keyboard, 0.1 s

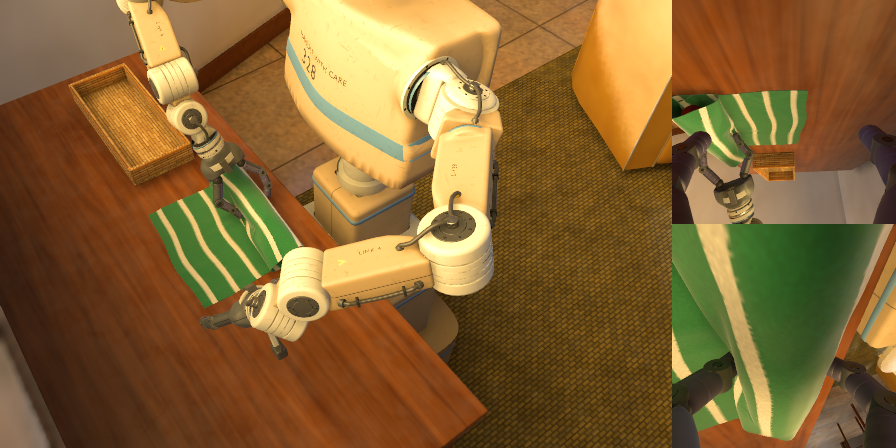R -175 1025 877, 47 86 -19, 79 -31 53, 57, tips 0 -39 146, 0 35 147. L -159 933 570, -37 76 53, -83 0 -56, 119, tips 0 68 146, 0 -67 147. Base. Camera 1059, 0 78 62, 100 0 0

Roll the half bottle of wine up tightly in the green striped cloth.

R> f1 x15
